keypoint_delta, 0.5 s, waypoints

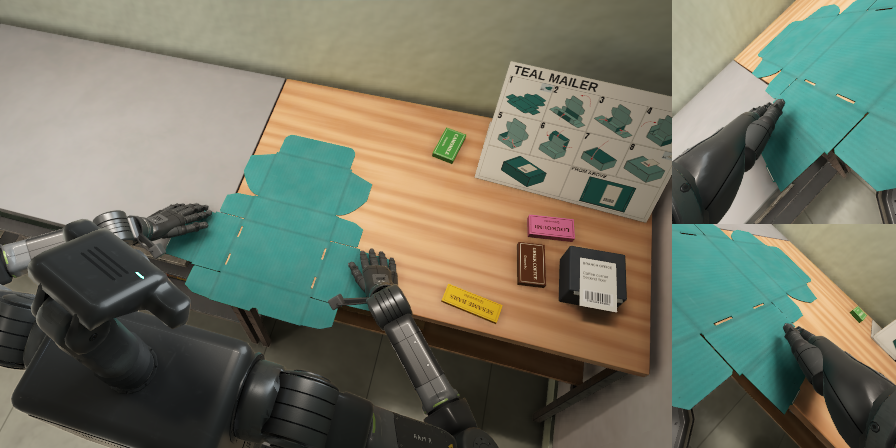R 31 1196 465, -10 99 -2, 0 2 100, 30, tips 55 104 75, 27 144 97, 4 153 102, -18 145 97, -40 123 85. L -423 1197 607, 8 99 -8, -55 -2 -83, 30, tips 56 -104 74, 27 -144 97, 4 -154 101, -18 -145 98, -40 -123 85. Base. Camera 1969, -3 88 48, 100 4 0

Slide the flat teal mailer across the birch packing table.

R494501485500500503500500494t500500500i500501499m501497502r500499500 L492500476502500502497501494t501500500i500500499m501504505r500500500l500500500 B500500500
